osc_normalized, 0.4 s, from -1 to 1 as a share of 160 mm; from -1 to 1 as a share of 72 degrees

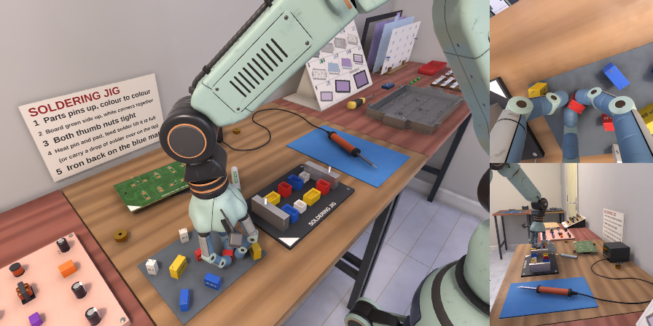R 329 251 845, -15 -9 -98, 82 55 -17, 12, tips 0 -13 145, 13 7 146, -13 7 146. Base. Camera 81 491 1269, 55 -62 -56, -76 -65 -2

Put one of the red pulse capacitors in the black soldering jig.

[0.000, 0.000, 0.061, 0.000, 0.000, 0.000, 1.00, 0.000, 0.000, 0.000, 0.000, 0.000, 0.000, 0.000, 0.000, 0.000, 0.000, 0.000, 0.000]
